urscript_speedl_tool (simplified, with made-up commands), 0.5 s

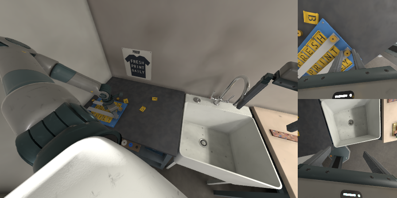R 391 289 183, 0 100 0, 78 0 -63, 128. L -259 658 416, 0 100 0, 61 0 -79, 35. Base. Head 39 48. Camera 705, 0 75 67, 100 0 0

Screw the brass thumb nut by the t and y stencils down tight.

right: speedl(in_tool([0.000, 0.000, 0.000, 0.00, 0.00, 0.00]), a=5)
right: rq_move(0)
left: speedl(in_tool([0.000, -0.001, -0.002, -0.01, 0.00, -2.06]), a=5)
left: rq_move(186)
set_base([0.000, 0.000, 0.000])
set_head([0.00, 0.00])
